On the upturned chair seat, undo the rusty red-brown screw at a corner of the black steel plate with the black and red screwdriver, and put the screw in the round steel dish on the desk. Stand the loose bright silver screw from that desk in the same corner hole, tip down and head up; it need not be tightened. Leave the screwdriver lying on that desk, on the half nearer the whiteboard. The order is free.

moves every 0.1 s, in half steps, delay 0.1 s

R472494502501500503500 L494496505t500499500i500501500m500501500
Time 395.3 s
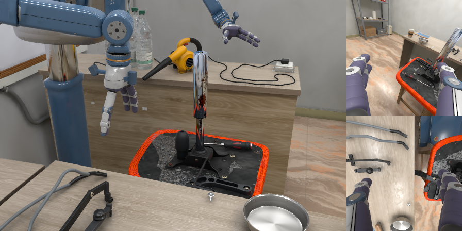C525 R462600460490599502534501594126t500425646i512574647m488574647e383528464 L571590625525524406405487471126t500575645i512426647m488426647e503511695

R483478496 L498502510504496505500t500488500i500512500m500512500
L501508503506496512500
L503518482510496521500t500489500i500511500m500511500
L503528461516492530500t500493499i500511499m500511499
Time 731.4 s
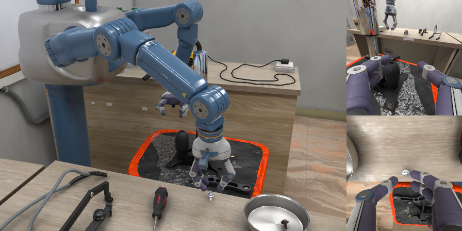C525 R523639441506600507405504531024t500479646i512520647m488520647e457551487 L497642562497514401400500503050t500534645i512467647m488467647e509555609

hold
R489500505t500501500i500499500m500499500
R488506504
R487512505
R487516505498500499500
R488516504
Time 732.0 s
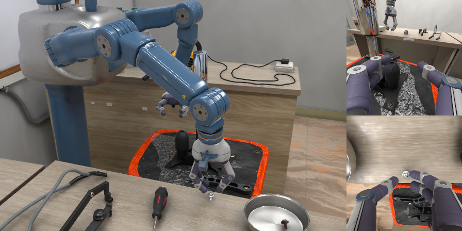C525 R523641441506600507405504531022t500480646i512519647m488519646e457552487 L497642562497514401400500503050t500534645i512467647m488467647e509555609

R488514504
R489512505
R489510505
R489506505
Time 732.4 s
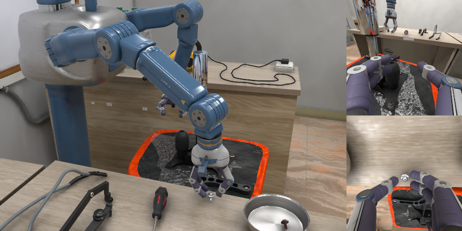C525 R523644441507600506405504531022t500480646i512519647m488519646e458554486 L497642562497514401400500503050t500534645i512467647m488467647e509555609

R491502503
hold
hold
R488496504
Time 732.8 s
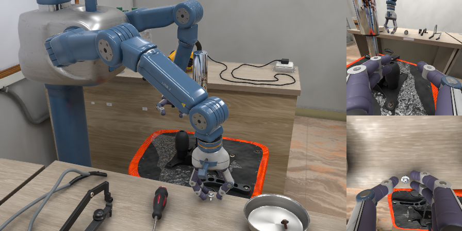C525 R523646441507600506405504531022t500480646i512519647m488519646e458555486 L497642562497514401400500503050t500534645i512467647m488467647e509555609

hold
Ri500499500
R488496504
R488498504t500506500i500494500m500495500
hold
Rt500506500i500494500m500495500
Rt500506500i500494500m500495500
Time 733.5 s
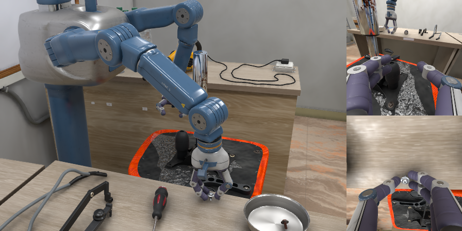C525 R523646441507600506405505531013t500485646i512514647m488515647e458555486 L497642562497514401400500503050t500534645i512467647m488467647e509555609

R488496504t500506500i500494500m500495500
Rt500501500i500494500m500500499
Rt500502499i500498499m500498499
Rt500506497i500496497m500496498
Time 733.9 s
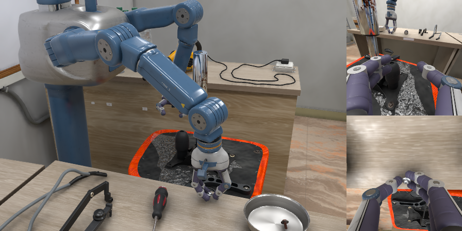C525 R523646441507600506405505531007t500487646i512509648m488513646e458555486 L497642562497514401400500503050t500534645i512467647m488467647e509555609

Ri500497498m500496499
hold
hold
R489492505
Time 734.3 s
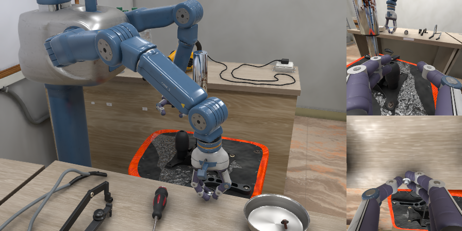C525 R523646441507600506405505531005t500489645i512510647m488512646e458555486 L497642562497514401400500503050t500534645i512467647m488467647e509555609

R489488505
R489482505
R488478504
R488476504
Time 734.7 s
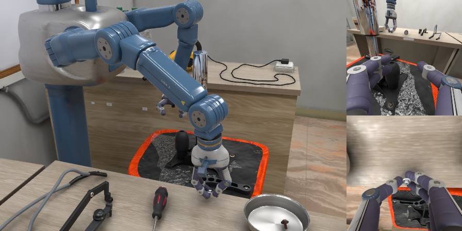C525 R523644441507600506405505531005t500489645i512510647m488512646e457554486 L497642562497514401400500503050t500534645i512467647m488467647e509555609

R488474504
R491474503
R491478503
R489486505
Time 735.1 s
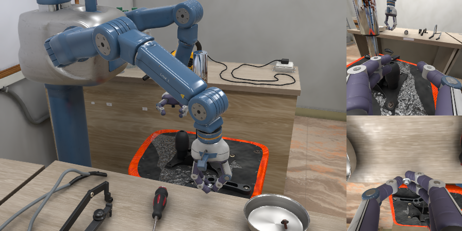C525 R523639441507600506405505531005t500489645i512510647m488512646e456551486 L497642562497514401400500503050t500534645i512467647m488467647e509555609

R488492504
hold
hold
R488494511
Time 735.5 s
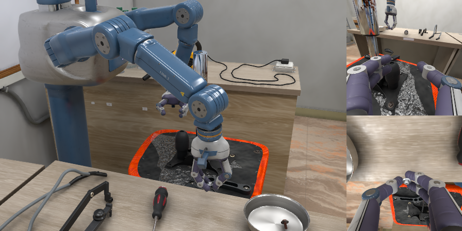C525 R523638441507600506405505531005t500489645i512510647m488512646e456550486 L497642562497514401400500503050t500534645i512467647m488467647e509555609

R484490520498498499500
R478482536498494499500
R472476551498492499500
R466478567498490499500
